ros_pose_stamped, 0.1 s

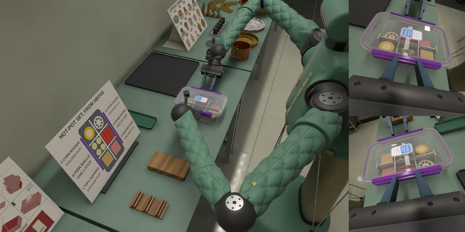R 579 -90 909, 11 81 -57, 99 -13 0, 40. L 604 110 910, -10 -81 -58, -99 13 0, 40. Base. Camera 408 1195 1863, 19 -72 -67, -97 -26 0
right_pose: {position: {x: 0.5792, y: -0.0895, z: 0.9093}, orientation: {x: -0.665, y: -0.586, z: -0.348, w: 0.305}}
right_gripper: {position: 0.0400}
left_pose: {position: {x: 0.6037, y: 0.1104, z: 0.9097}, orientation: {x: 0.585, y: -0.667, z: 0.304, w: 0.345}}
left_gripper: {position: 0.0400}
base: {forward: 0.0000, left: 0.0000, turn_left: 0.000}

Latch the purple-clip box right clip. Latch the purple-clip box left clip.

right_pose: {position: {x: 0.5755, y: -0.0947, z: 0.9102}, orientation: {x: -0.667, y: -0.584, z: -0.348, w: 0.304}}
left_pose: {position: {x: 0.6039, y: 0.1159, z: 0.9105}, orientation: {x: 0.583, y: -0.670, z: 0.303, w: 0.347}}
base: {forward: 0.0001, left: 0.0000, turn_left: 0.000}
